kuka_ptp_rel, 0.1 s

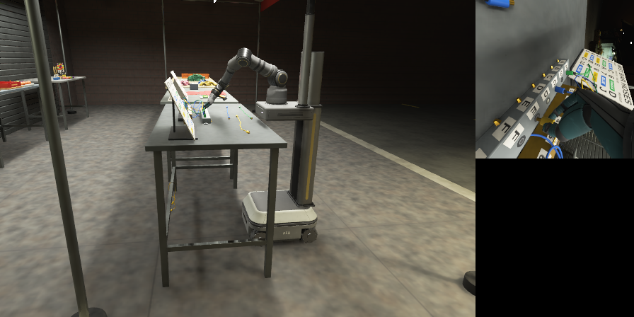R joints -19 59 -59 111 -65 -76 -11, 521 -136 885, 64 -26 -72, 24 96 -13, 2, tips 14 29 104, 13 49 105, 6 38 52. Torso joints 576. Base. Camera 621 1943 1203, -15 -94 -31, -99 15 2

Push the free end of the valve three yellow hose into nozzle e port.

PTP_REL {A1 -0.20, A2 -0.25, A3 -0.17, A4 0.21, A5 -0.15, A6 0.01, A7 0.07}
GRIP(0.0)
